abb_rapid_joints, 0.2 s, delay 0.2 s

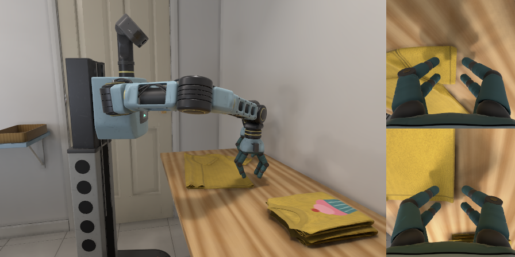R joints 95 35 -108 84 -83 77 -134, 527 -172 826, -3 0 -100, 100 1 -3, 40, tips 18 -28 131, 19 28 131, -19 29 131, -19 -28 131. L joints 91 12 -106 50 -78 80 4, 594 107 825, -3 1 -100, 83 -55 -3, 39, tips 19 28 131, 19 -28 131, -19 -29 131, -19 28 131. Torso joints 616. Base. Camera 282 -1017 1140, 4 98 -17, 100 -4 0
T_ROB_R: MoveAbsJ [95.4,34.9,-107.6,83.8,-82.6,77.3,-133.6], vmax, fine, tool0;
T_ROB_R: g_MoveTo 39.8;
T_ROB_R: Set_thumb [18.5,-28.2,131.3];
T_ROB_R: Set_index [18.6,27.9,131.3];
T_ROB_R: Set_middle [-18.6,28.6,131.2];
T_ROB_R: Set_ring [-18.6,-27.8,131.4];
T_ROB_L: MoveAbsJ [91.2,11.6,-106.1,50.4,-78.5,80.4,4.0], vmax, fine, tool0;
T_ROB_L: g_MoveTo 39.4;
T_ROB_L: Set_thumb [18.6,27.7,130.7];
T_ROB_L: Set_index [18.6,-28.0,130.7];
T_ROB_L: Set_middle [-18.6,-28.5,131.2];
T_ROB_L: Set_ring [-18.6,28.0,130.8];
Set_torso [615.8];
Set_base [0.0,0.0,0.0];

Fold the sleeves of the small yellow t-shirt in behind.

T_ROB_R: MoveAbsJ [92.5,34.4,-108.6,83.0,-84.4,74.4,-133.4], vmax, fine, tool0;
T_ROB_R: g_MoveTo 39.5;
T_ROB_R: Set_thumb [18.5,-27.9,131.3];
T_ROB_R: Set_index [18.6,27.7,131.4];
T_ROB_R: Set_middle [-18.6,28.7,131.6];
T_ROB_R: Set_ring [-18.6,-27.6,131.4];
T_ROB_L: MoveAbsJ [88.3,10.6,-106.9,48.7,-79.5,77.8,3.5], vmax, fine, tool0;
T_ROB_L: g_MoveTo 39.9;
T_ROB_L: Set_thumb [18.6,27.8,130.6];
T_ROB_L: Set_index [18.6,-28.3,130.8];
T_ROB_L: Set_middle [-18.6,-29.1,130.5];
T_ROB_L: Set_ring [-18.6,28.4,130.8];
Set_base [-0.1,0.0,0.0];
